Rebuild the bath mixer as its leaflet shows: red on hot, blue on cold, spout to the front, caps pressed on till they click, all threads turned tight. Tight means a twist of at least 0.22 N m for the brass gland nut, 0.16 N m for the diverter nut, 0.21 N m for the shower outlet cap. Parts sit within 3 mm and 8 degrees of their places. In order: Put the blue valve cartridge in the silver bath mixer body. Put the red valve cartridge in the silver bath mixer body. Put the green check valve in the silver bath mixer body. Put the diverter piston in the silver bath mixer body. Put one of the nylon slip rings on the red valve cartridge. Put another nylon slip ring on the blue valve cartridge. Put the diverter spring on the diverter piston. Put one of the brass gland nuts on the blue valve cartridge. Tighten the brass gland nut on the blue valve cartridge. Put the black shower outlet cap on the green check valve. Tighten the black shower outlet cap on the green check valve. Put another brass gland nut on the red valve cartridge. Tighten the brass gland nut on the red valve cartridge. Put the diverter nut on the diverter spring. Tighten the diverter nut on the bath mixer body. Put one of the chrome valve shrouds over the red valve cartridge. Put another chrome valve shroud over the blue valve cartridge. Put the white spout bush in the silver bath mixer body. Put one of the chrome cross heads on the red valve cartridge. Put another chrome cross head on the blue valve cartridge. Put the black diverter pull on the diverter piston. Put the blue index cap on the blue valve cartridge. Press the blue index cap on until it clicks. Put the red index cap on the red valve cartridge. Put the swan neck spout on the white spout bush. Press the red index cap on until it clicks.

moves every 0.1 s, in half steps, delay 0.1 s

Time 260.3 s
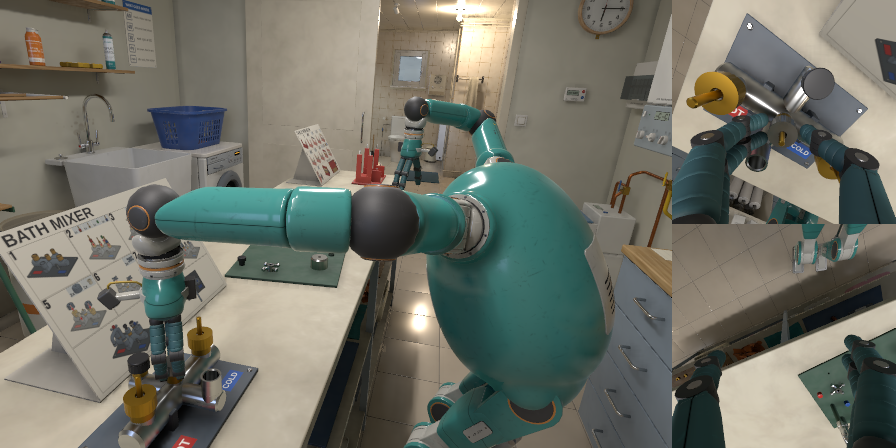C519 R559575572500600500444500417126t500425646i512574647m488574647e623528610 L445602380501600499458502591035t500526646i512475646m488474647e519539368

L500500500499384497500e496500503
L500500500500384500500
L501500498500384500500
L502500496498384499500e503500499
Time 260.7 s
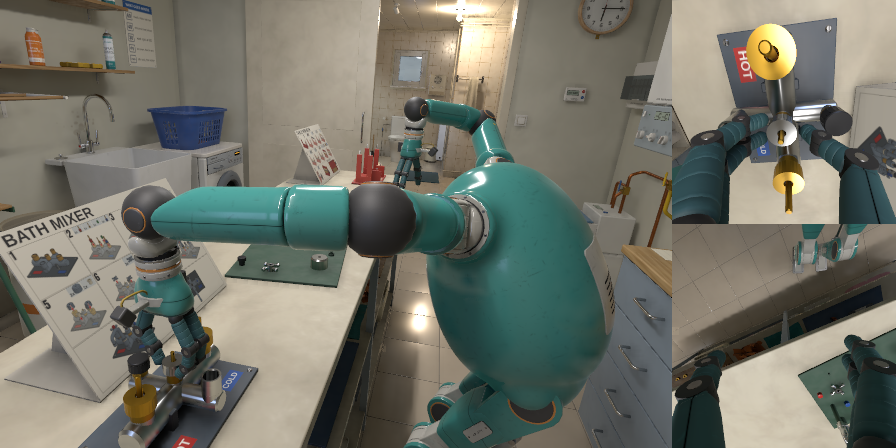C519 R559575572500600500444500417126t500425646i512574647m488574647e623528610 L445602380503600501404502527035t500526646i512475646m488474647e518539368

L500500500498386499500
L500500500500386500500
L501500498500384500500
L501500498500384500500e506500496
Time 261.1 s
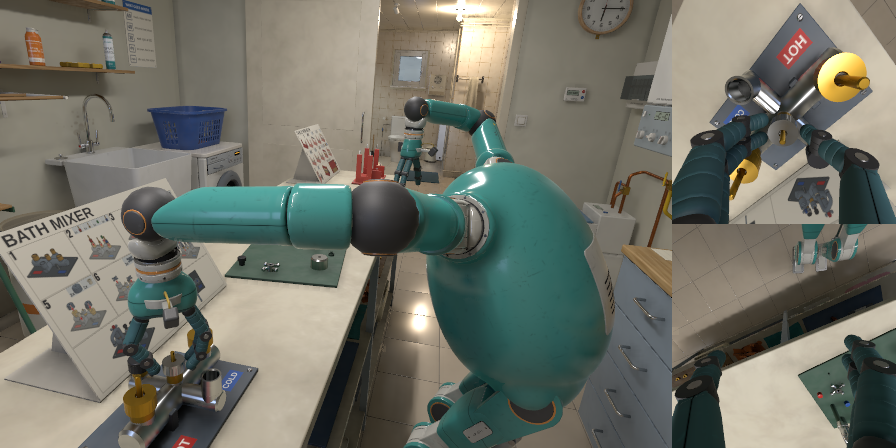C519 R559575572500600500444500417126t500425646i512574647m488574647e623528610 L446602380502600503416503445035t500526646i512475646m488474647e519538368

L500500500500384500500
L500500500500384500500
L503500499498384499500
L502498501500384500500e504498497
